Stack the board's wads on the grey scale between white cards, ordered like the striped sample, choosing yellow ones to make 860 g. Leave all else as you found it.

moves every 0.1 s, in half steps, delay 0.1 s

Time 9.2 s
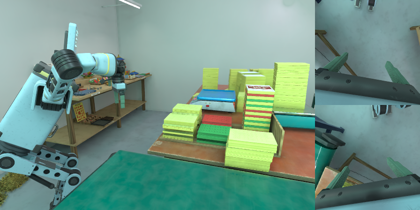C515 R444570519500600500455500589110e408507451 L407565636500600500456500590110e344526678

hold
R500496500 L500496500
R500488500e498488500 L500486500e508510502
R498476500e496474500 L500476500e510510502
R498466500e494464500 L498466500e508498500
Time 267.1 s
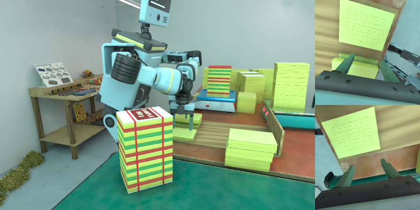C515 R528589475499600498594500465076e470511432 L529589517500600502406500535075e560511583

R504554508 L502556498
R502562506 L502564500
R506550502500498498500 L502552496
R498548502 L498548500
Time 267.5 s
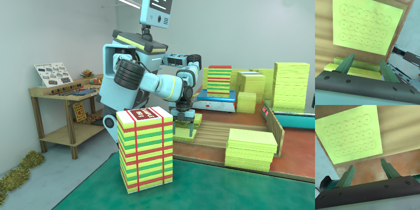C515 R528598476499600498594500465076e473516432 L530598517501600502406500535075e560517582

R500534502 L498532498
R504518510 L496518490
R508506518 L494506482
R506500516 L494500484
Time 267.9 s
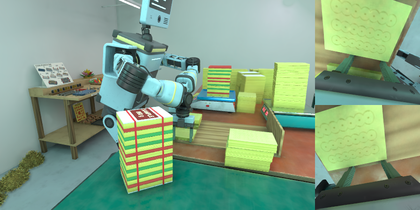C515 R529606477499600498594500466076e475519433 L529606516500600502406500535075e558522580

R506496516 L492496484
R506478518502502498500 L496478488498504500500
R506456518502506498500e502480498 L502456494496506500500
R513434526504510498500e510470500 L516432506496510502500
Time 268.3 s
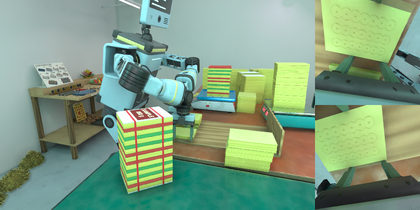C515 R529603479499600496594500465076e477519434 L529603515502600504406500535075e556521578

R521418536504514500500 L530418519498514502500
R529412543502516500500 L539412529498516502500
R535412549502516498500 L545410533496516502500
R537414551502514498500 L547412539498514502500
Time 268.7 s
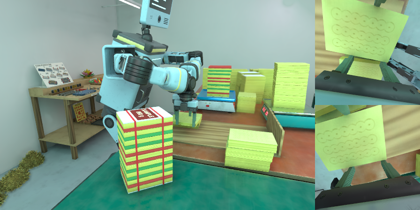C515 R534586485498600497590500456076e481513434 L537586520502600503410500543075e563511585

R539416553502514500500e552460523 L547416541498514502500
R541418553502514500500 L549418541498514502500
R545416555502512498500 L551416543498512502500
R545418557502512498500 L553418545498512502500
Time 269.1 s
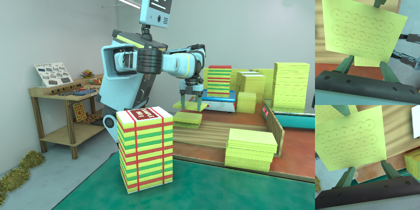C515 R541570494498600497586500449076e491505439 L546570529502600502414500551075e570500599

R545418557502512498500 L553418545500512500500
R545420557502512498500e551454543 L553420545500512500500
R545420559502512498500 L553420545498512500500
R547420561502512500500 L553420547498512502500e503462562
